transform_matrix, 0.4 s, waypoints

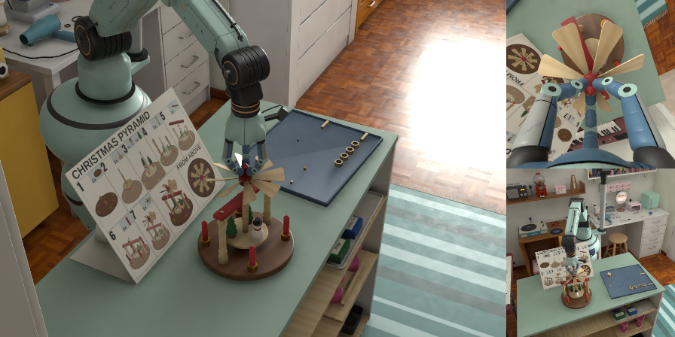R 538 -245 238, -2 2 -100, 42 -91 -3, 8, tips 0 -12 146, 10 6 145, -11 7 145. Base. Camera 1097 -1313 1114, -36 72 -59, 89 45 0
matrix: 0.908 0.419 -0.020 0.538 0.419 -0.908 0.022 -0.245 -0.009 -0.028 -1.000 0.238; gripper: 0.008; thumb: 0.000 -0.012 0.146; index: 0.010 0.006 0.145; middle: -0.011 0.007 0.145
base: 0.000 0.000 0.000

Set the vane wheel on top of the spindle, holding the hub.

matrix: 0.908 0.419 -0.020 0.538 0.419 -0.908 0.022 -0.245 -0.009 -0.028 -1.000 0.239; gripper: 0.015; thumb: 0.000 -0.017 0.146; index: 0.013 0.008 0.146; middle: -0.014 0.009 0.146
